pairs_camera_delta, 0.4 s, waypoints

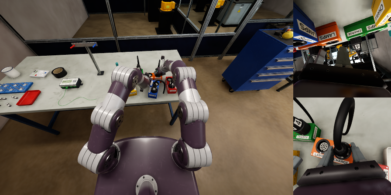R 107 -233 904, -22 -3 98, 94 -28 20, 54. L -12 -194 859, 1 -46 89, -89 -41 -20, 0. Camera 694, 0 -58 -82

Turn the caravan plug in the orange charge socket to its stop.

R: position x=+21 y=-21 z=+16 rotation rx=+0.6 ry=-4.5 rz=-6.3 grip=-10 | L: position x=+0 y=+0 z=-3 rotation rx=-0.2 ry=-0.1 rz=+0.0
